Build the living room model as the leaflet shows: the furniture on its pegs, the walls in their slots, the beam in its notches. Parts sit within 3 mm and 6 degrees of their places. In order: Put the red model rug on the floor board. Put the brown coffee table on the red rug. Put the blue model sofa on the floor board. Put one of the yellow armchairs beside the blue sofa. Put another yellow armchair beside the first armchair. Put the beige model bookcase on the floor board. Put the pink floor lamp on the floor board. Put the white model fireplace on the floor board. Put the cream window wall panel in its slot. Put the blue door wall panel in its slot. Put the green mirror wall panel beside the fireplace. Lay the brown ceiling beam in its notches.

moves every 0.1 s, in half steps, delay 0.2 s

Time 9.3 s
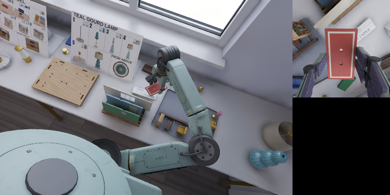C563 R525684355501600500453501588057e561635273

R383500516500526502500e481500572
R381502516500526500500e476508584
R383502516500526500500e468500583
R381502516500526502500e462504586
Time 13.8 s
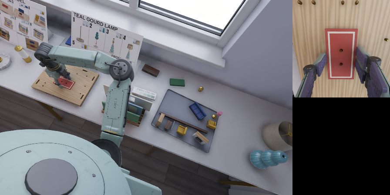C563 R403718371500600500533500594061e489648346

hold
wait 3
R502476500
R504450498
R510424497
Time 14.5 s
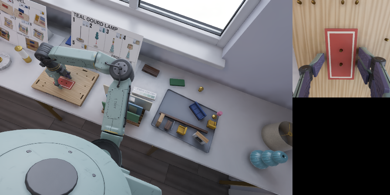C563 R403718371500600500533500594067e489648346

R521414492500498500473
R534418488498496500500
R544426483498494500500
R557436479500490498500e554488482
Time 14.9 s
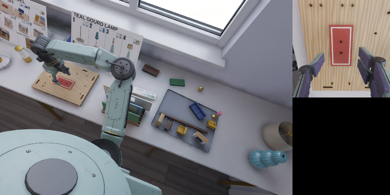C563 R406703369500600500533500595064e494640343

R572444474500486498500e566506484
R586456470498482500500e581508477
R599464465498478500500e593502467
R605476462498474500500
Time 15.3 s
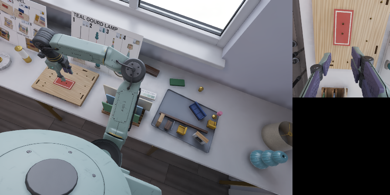C563 R418690365500600501525499597040e507638339

R605486460498472498500
R609494461498470498500e598502439
R609498461500468500500
R607500460498468500500
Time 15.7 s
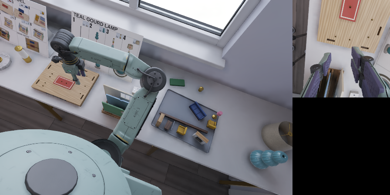C563 R440685357500600500507500600040e528639329

R605502460498466498500
R605502460498466498500e580514417
R609502461498464500500e579496395
R607500460498464500500e571500392
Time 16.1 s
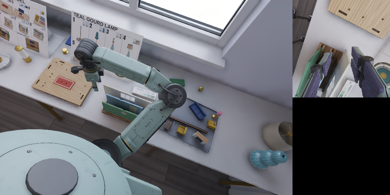C563 R462685349500600501483499599040e546644313

R607500460500464498500e562502386
R605500460500466498500e552498379
R607500460498466498500e543498376
R607500462498466500500e531496375
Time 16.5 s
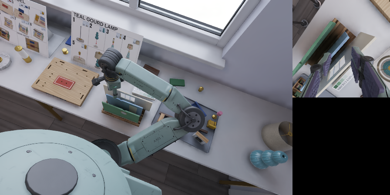C563 R484685340500600501459499591040e560644289

R607502460498464500500e521496374
R605500460500466500500e512502379
R607500460500468498500e502498381
R607500462500470498500e493494386
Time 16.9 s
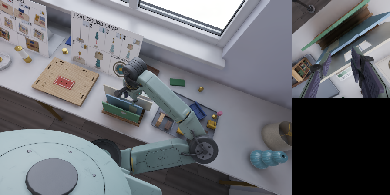C563 R506685332499600500437500578040e565644262

R607500462498470498500e486490398
R607502460498472498500e481490405
R605506462500474498500e483506419
R597516465500478498500e484510430
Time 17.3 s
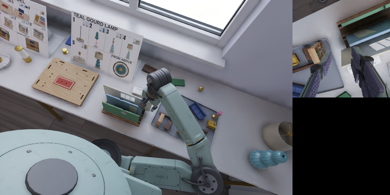C563 R529685324500600500422500563040e563643240

R586532468500482500500e483508442
R572550474500486498500e489518456
R557566479500490498500e498538468
R540582487e503548478
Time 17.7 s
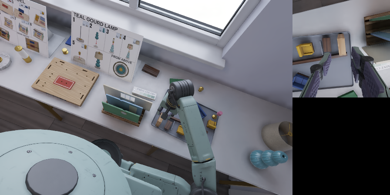C563 R548690317499600500414499551040e560646228

R527594491
R513580495
R504560498
R502532500
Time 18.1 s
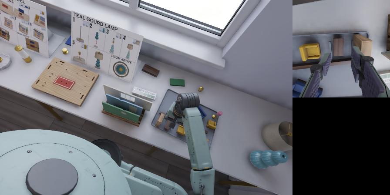C563 R556707314499600500412500548040e561656224

R500512500
hold
hold
R502514498
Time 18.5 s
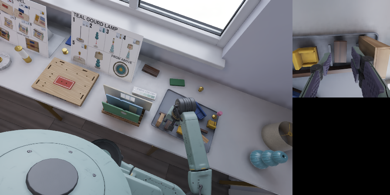C563 R556713314500600500412500548040e561658224

R502526498
R502532498
R502526500
R500520500
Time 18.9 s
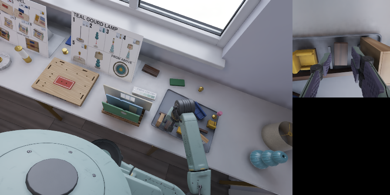C563 R556717313500600500412500548040e561660223

R500514500
hold
hold
R500500500
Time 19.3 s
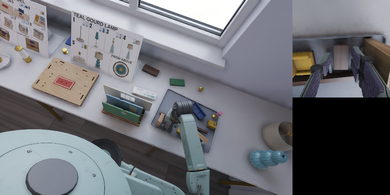C563 R556720313500600500412500548040e561662223

R500500500500500500481
hold
hold
hold
hold
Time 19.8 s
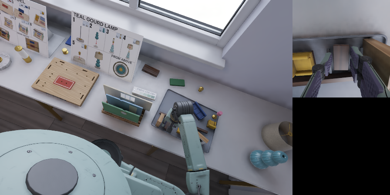C563 R556720313500600500412500548030e561662223

hold
hold
hold
R500500500500500500490
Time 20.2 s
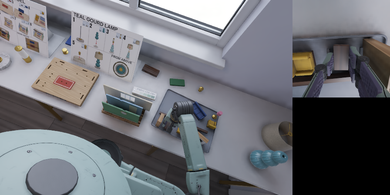C563 R556720313500600500412500548029e561662223

hold
hold
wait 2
R500476500
R500446500
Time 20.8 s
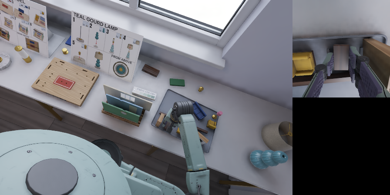C563 R556720313500600500412500548029e561662223

R498414502
R494398503
R485386504
R479388508
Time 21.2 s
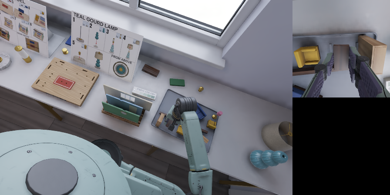C563 R556704314500600501412500548029e560654224

R466402512498502500500
R453426519498508502500
R437458525500512502500e496452532
R422482529500516500500
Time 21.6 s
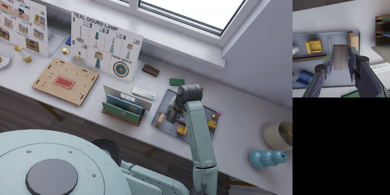C563 R549684316500600500413500550029e559643229

R405496535500520500500
R395500538500524502500
R390500541500528502500e507474575
R386500541500530502500e515494594
